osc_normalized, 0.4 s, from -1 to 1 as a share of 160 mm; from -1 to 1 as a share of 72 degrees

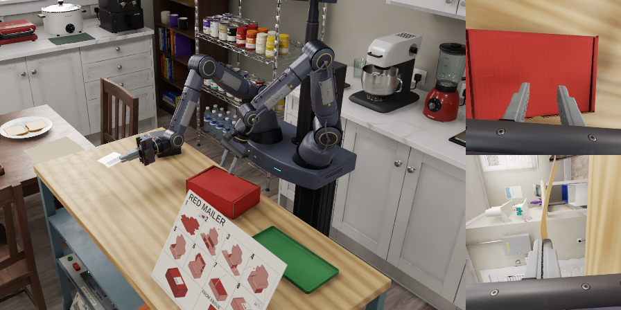R 734 -220 149, 99 -6 -8, -8 0 -100, 0. L 459 64 141, 29 -18 -94, 7 -97 21, 36. Base. Camera 1497 1282 1075, -58 -66 -48, -76 65 2

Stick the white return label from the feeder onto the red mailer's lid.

[-0.342, 0.654, -0.003, -0.001, 0.001, 0.438, 1.00, 0.101, -0.044, 0.058, 0.048, 0.047, 0.017, 0.34, 0.000, 0.000, 0.000]
